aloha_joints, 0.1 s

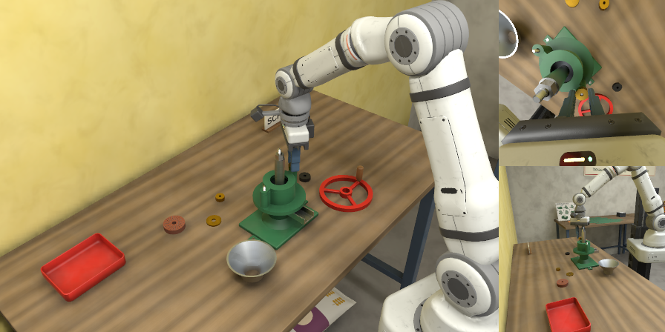R joints 84 24 104 0 53 -63, 115 -503 978, 0 2 -100, -35 -93 -1, 24. Torso joints 481. Base. Camera 644 321 1709, -35 -72 -60, -88 46 -3
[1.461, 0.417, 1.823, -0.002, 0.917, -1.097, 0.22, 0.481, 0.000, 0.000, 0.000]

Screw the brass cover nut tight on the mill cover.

[1.460, 0.419, 1.821, -0.003, 0.917, -0.581, 0.00, 0.481, 0.000, 0.000, 0.000]
